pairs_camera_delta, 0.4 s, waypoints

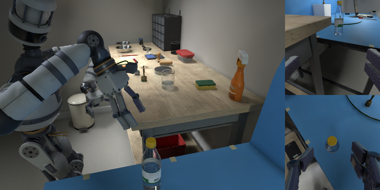R -22 58 555, 50 84 23, -37 44 -82, 75. L -188 77 960, 59 52 -61, -80 30 -52, 120. Camera 1352, -3 -89 -45

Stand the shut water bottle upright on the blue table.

R: position x=-1 y=-1 z=+0 rotation rx=+0.2 ry=-0.1 rz=+0.2 | L: position x=+0 y=+1 z=+0 rotation rx=-0.1 ry=+0.5 rz=+0.0
